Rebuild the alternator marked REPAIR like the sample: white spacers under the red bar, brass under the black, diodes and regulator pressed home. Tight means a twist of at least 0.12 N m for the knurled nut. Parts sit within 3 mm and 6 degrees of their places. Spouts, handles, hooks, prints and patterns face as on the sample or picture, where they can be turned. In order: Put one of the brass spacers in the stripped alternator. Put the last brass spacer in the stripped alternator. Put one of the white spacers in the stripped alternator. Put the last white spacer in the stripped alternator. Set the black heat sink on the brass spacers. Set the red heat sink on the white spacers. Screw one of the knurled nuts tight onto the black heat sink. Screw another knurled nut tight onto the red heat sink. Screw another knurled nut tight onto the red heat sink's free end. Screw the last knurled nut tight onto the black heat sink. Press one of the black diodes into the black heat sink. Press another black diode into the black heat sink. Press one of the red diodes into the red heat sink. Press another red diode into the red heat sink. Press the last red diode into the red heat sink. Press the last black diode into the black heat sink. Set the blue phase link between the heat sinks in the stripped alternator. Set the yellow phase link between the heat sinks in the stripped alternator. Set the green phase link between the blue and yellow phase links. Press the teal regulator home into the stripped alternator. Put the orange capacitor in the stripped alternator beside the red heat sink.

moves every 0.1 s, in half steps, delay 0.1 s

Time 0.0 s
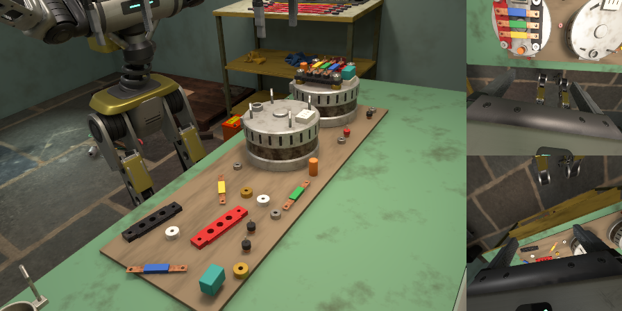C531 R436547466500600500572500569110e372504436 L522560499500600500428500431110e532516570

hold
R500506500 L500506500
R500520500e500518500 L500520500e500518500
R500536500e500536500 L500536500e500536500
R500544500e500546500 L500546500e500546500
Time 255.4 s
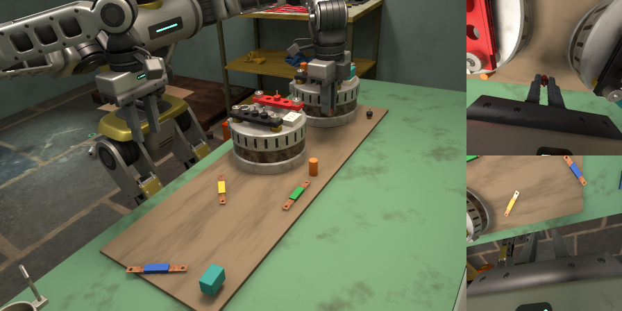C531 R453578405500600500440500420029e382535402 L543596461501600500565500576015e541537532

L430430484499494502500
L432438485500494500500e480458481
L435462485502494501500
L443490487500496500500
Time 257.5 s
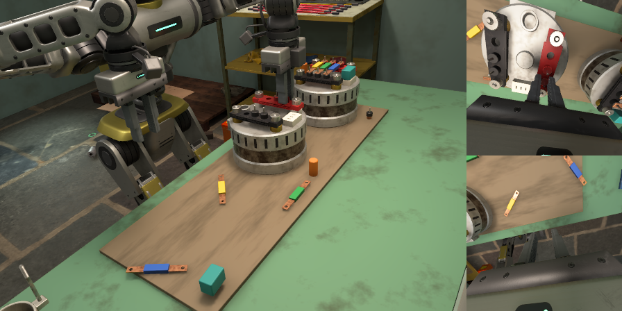C531 R453577406500600500440500420029e382535402 L521589456500600500559500580015e536532526

L500540503503500503500
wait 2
L500530503
L500518503502500501500
L500508503
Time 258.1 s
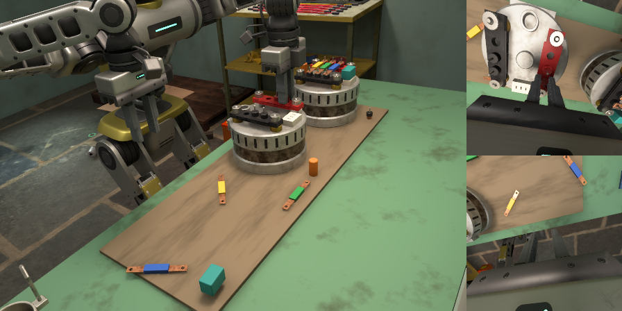C531 R453578406500600500440500420029e382535402 L521589456500600499559500580015e537532526

L500500503
L500498503
hold
hold
L500498503500500500510
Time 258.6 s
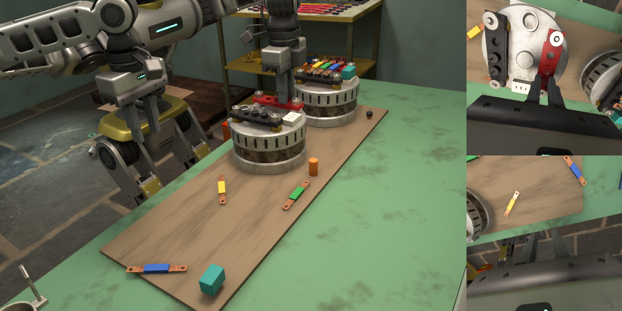C531 R453578405500600500440500420029e382535402 L521589456500600500559500580015e537532526

L500498503500500500507
hold
hold
L500490500
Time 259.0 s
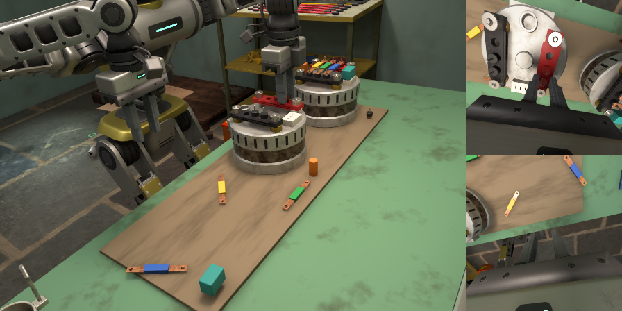C531 R453578405500600500440500420029e382535402 L521588456500600500559501580022e537532527

L500474503
L501464514500498497500
L503466531
L507476552498496496500
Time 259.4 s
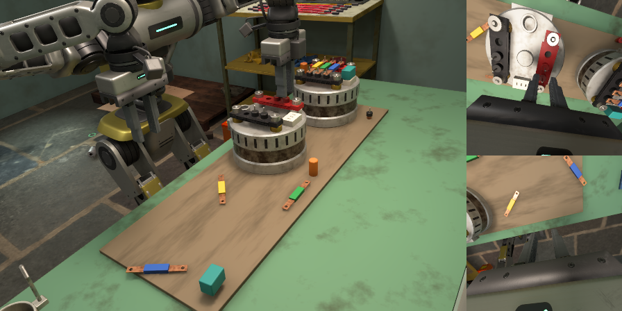C531 R453578405500600500440500420029e382535402 L521583458501600500559500581022e537529530

L510494573497496495500
L513506588495496493503
L513512598497496495500
L513514601497494495500e516502604
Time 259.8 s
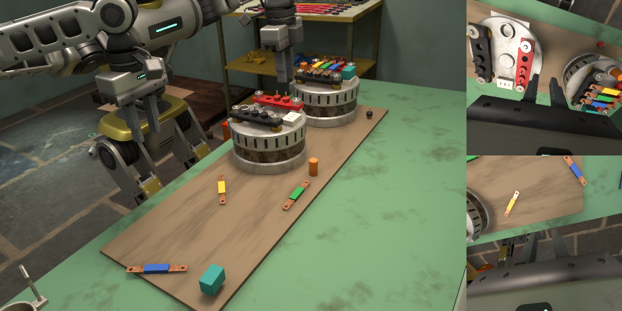C531 R453578405500600501440500420029e382535402 L524582475505600497556500583025e542528548

L513516601497494495500e509508606
L513522598497494495500e503516606
L512534595495494493500
L512546590496496492503
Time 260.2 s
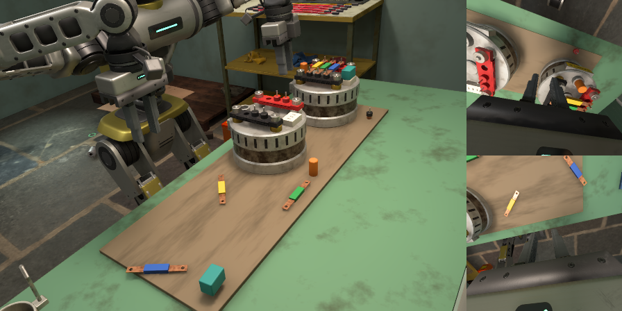C531 R453578405500600501440500420029e382535402 L526586496510599493553501585025e543531572

L511556584498496493500
L510568570498494493500
L508580550497494495500
L506576531498496496500
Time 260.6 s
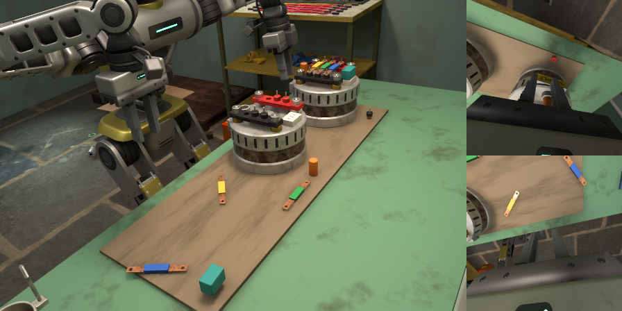C531 R453578405500600500440500420029e382535402 L529602514516598490549501587028e540541588

L503558515500498497500
L501534506
L499514502
hold
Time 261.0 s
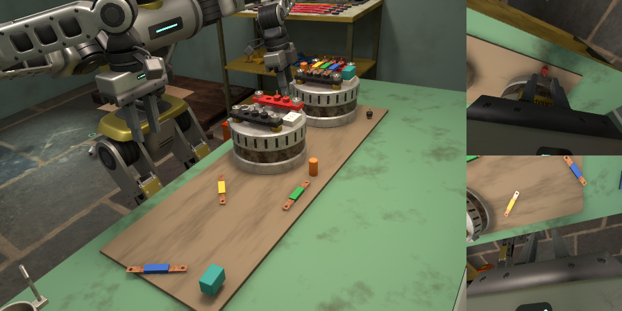C531 R453578405500600500440500420029e382535402 L529610516517598490548500588028e540545590

hold
L500514500e501498496
L500530500
L500534500
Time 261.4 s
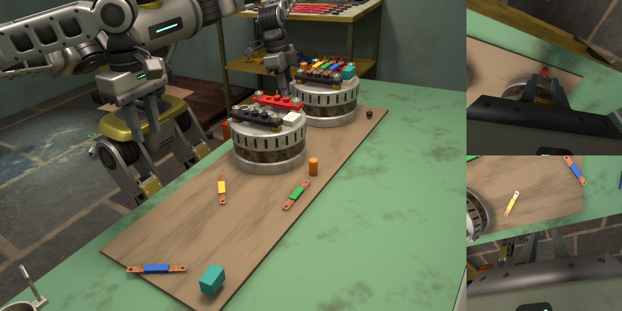C531 R453578405500600500440500420029e382535402 L529613516517598490548500588028e540545589

L500530500
L500518500
hold
hold
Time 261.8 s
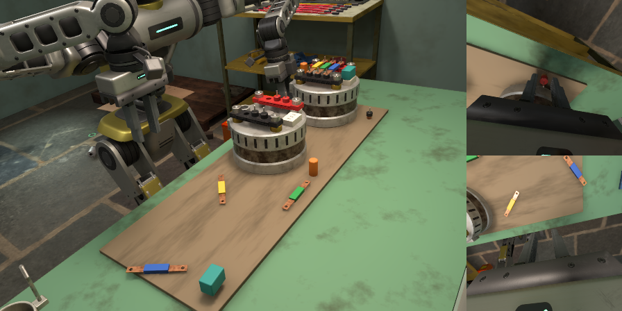C531 R453578405500600500440500420029e382535402 L529617516517598490548500588028e541547588

L500500500500502500473
hold
hold
hold
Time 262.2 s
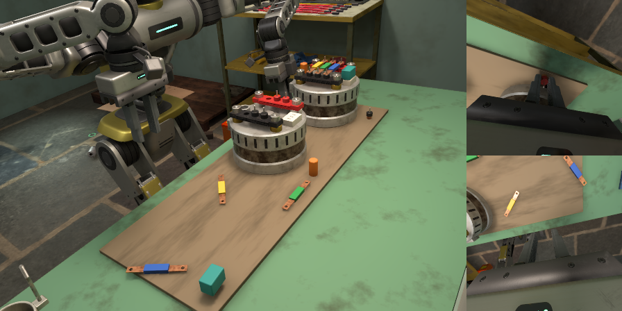C531 R453578405500600500440500420029e382535402 L529617516517598490549500587014e541547588

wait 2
L501482498
L500458497
L496428492500502500500
L494408485500504500500
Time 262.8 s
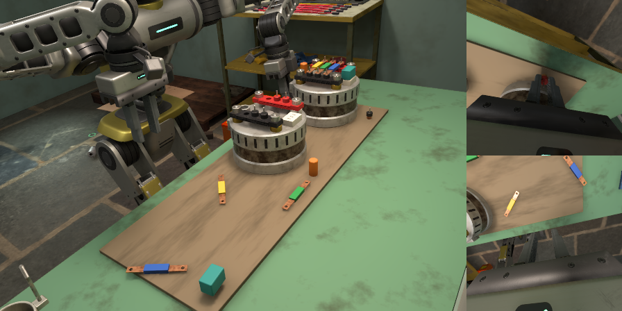C531 R453578405500600500440500420029e382535402 L529611516517598490549500587014e540544589

L494408479501504498500e501454483
L492422475500504500500e502456476
L486446460500504500500e508462455
L481466441500504500500
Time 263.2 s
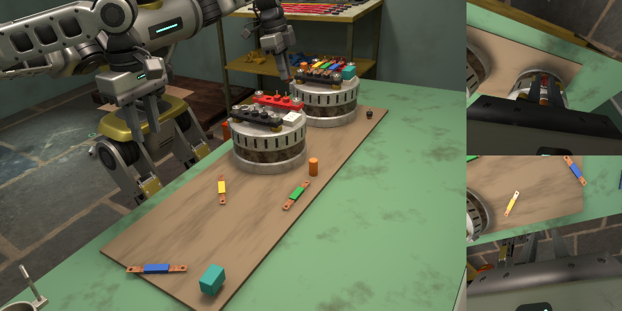C531 R453578405500600500440500420029e382535402 L527593511517598489552500586014e541535583

L475474420500504500500
L469474405500506500500
L466474400500506500500
L467474398499506502500e489468393
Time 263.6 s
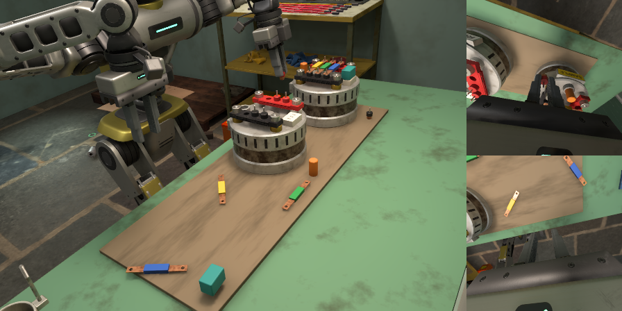C531 R453578405500600500440500420029e382535402 L521587493517598490555499583014e543528560

L467472398499506502500
L467474401498506499500
L472482415498504499500
L477494430497504500500
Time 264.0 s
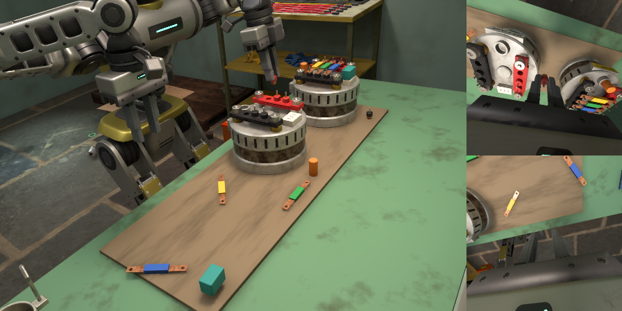C531 R453578405500600500440500420029e382535402 L514581471516598489558499581014e538524539

L487510456
L494522479
L498518493500500500500
hold
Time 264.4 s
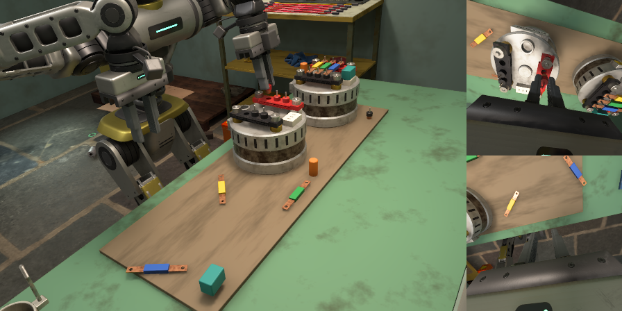C531 R453578405500600500440500420029e382535402 L512584463516598488559500580014e537525533

hold
L502500501
hold
hold
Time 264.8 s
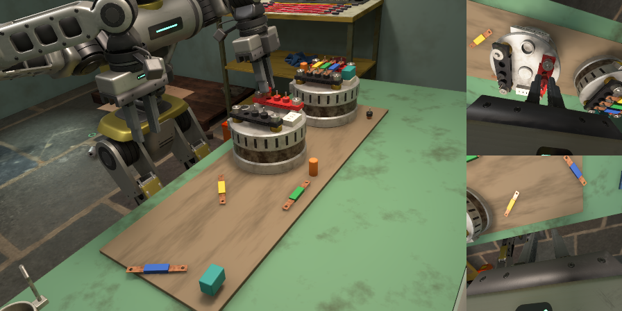C531 R453578405500600500440500420029e382535402 L512584463516598488560500580014e537525533

L500508500
L502516501
L502520501
L500518500
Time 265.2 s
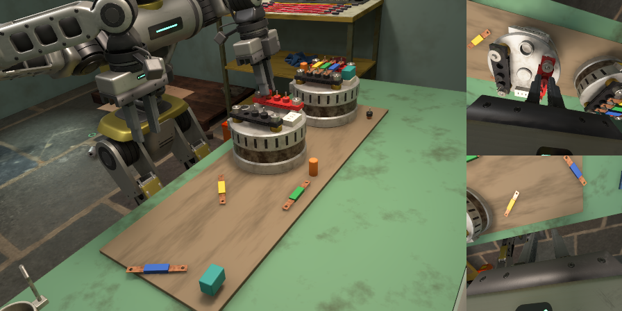C531 R453578405500600500440500420029e382535402 L512586463516598488560500580014e537526533

L499520502
L500520503503500500500
L500520503
L500526503
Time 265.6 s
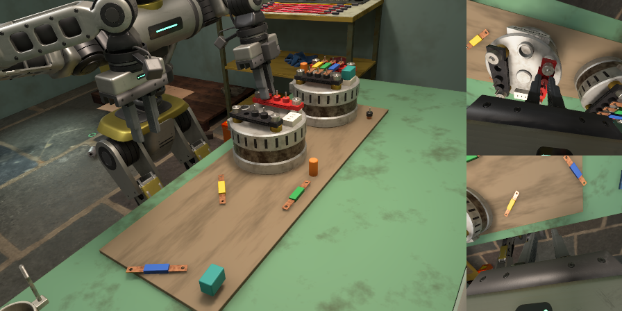C531 R453577406500600500440500420029e382535402 L512588463517598487560500580014e538527532

L500532503504500501500
L500538503
hold
hold
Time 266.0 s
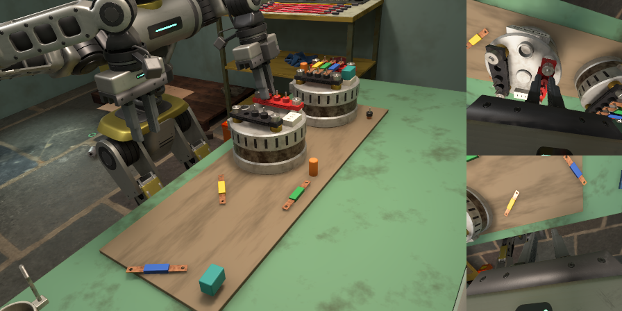C531 R453578406500600500440500420029e382535402 L512588463518598487559500580014e537527532

L500528503
L500518503
L500508503503500503500
L500500503
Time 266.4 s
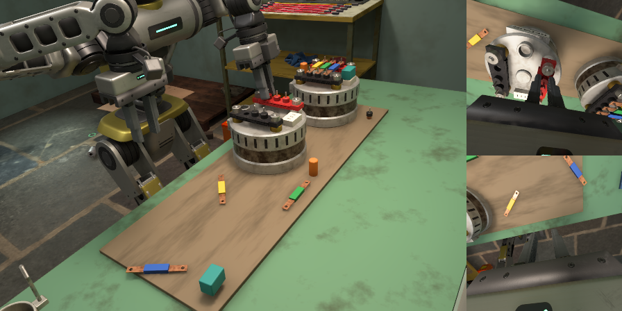C531 R453578405500600500440500420029e382535402 L512588463517598488559500580014e537527532

L499498502
hold
hold
hold
L500498503500500500510
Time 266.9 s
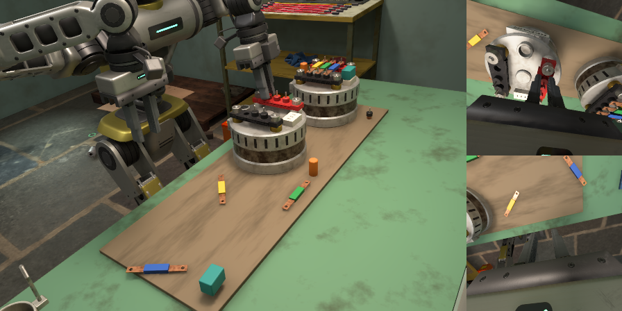C531 R453578405500600500440500420029e382535402 L512588463517598488559500580014e537527532

L500498503500500500508
L500496500
L503482500502500501500
L509466502
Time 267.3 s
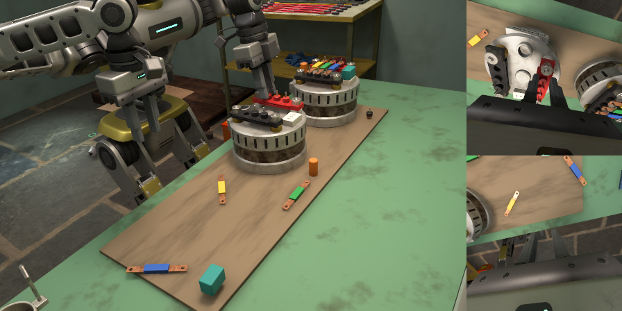C531 R453578405500600500440500420029e382535402 L512586463516598489559499580022e537527533

L524462509502500504500
L543470514505500507500
L568486522506500508500
L585500529508500509503
